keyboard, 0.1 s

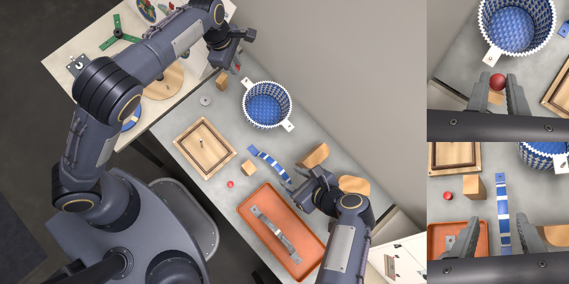R 218 845 79, -38 82 43, 75 1 66, 46. L 68 819 397, 38 91 -15, -35 0 -94, 20. Base. Camera 1805, 0 98 21, 100 0 0

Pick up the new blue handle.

R> d1 f1 w3 L> x20
